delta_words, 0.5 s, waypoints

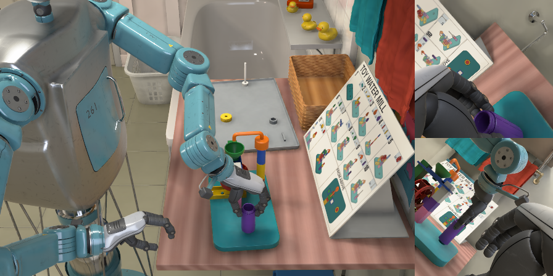R -138 831 756, 64 74 19, 71 -67 21, 36, tips 15 21 125, 21 72 125, 5 73 126. L 68 842 848, 2 100 3, -99 2 -12, 26, tips 15 -26 124, 22 -66 125, 4 -67 125. Base. Camera 930, -2 59 81, 100 4 0

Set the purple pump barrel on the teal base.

R right 0 close 1t500500500i500501500m500500500 L left 2 down 2 away 2 cw 60 close 15t501484496i499510497m500506498 B500500500
